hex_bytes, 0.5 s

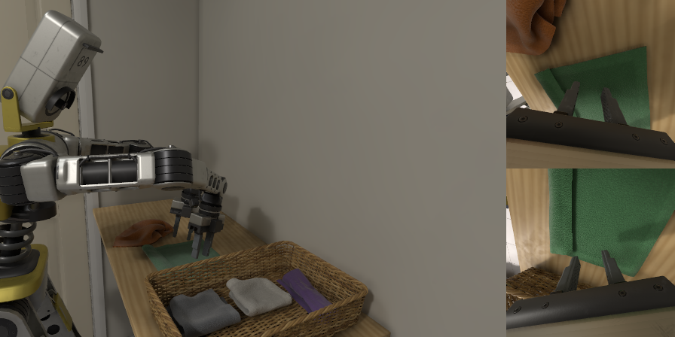R -140 465 940, -17 97 -15, 54 22 81, 38. L -228 478 1099, -21 97 -8, 98 21 2, 38. Base. Camera 532, 1 21 98, 100 -4 0

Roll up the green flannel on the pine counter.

7638E47797597593B5A5F8ED8CD7F0717888C1FA7B800800800
